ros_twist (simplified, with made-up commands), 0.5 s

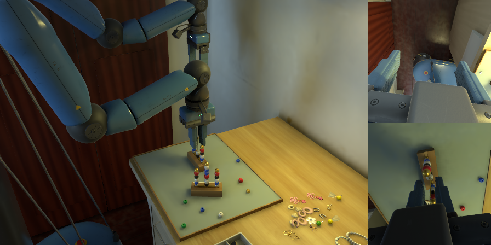R 494 -137 91, 0 0 -100, 100 5 0, 20. L 645 204 196, 0 0 -100, 0 -100 0, 94. Base. Camera 141 -957 695, 30 80 -51, 93 -37 -3

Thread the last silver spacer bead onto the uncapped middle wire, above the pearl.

right_twist: {linear: {x: 0.023, y: 0.080, z: 0.067}, angular: {x: 0.00, y: 0.00, z: 0.00}}
right_gripper: {position: 0.020}
left_twist: {linear: {x: 0.000, y: 0.000, z: 0.000}, angular: {x: 0.00, y: 0.00, z: 0.00}}
left_gripper: {position: 0.094}
cmd_vel: {linear: {x: 0.000, y: 0.000}, angular: {z: 0.000}}
